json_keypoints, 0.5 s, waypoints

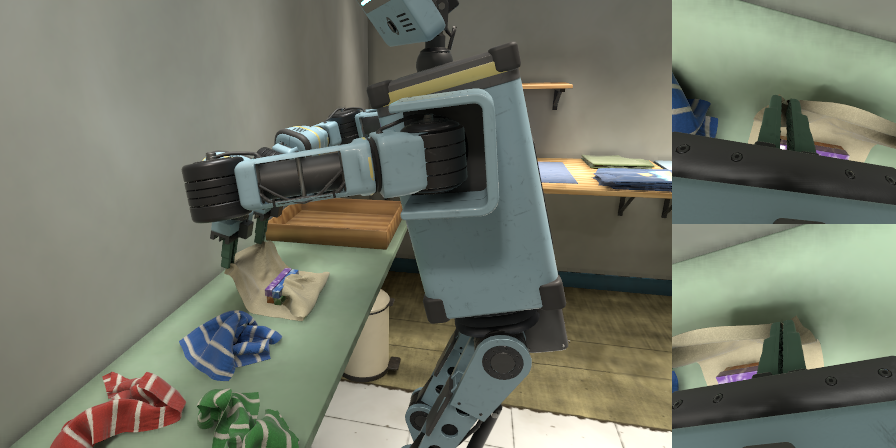R 508 -95 108, 24 2 -97, 0 -100 -2, 2. L 514 68 110, 24 0 -97, -1 -100 0, 8. Base. Camera -40 988 548, 28 -90 -32, -96 -28 -3
{"right": {"points": [479.9, -97.0, 224.7, 508.2, -84.1, 108.3, 508.3, -105.8, 107.9]}, "left": {"points": [485.2, 68.1, 226.1, 513.7, 53.8, 109.5, 513.9, 81.9, 109.5]}, "base": [0.0, 0.0, 0.000]}

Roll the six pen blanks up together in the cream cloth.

{"right": {"points": [433.7, -97.2, 237.8, 469.8, -85.2, 123.6, 469.9, -105.5, 123.3]}, "left": {"points": [440.4, 68.1, 240.3, 476.4, 54.6, 125.7, 476.5, 82.1, 125.9]}, "base": [-0.1, -0.1, 0.000]}
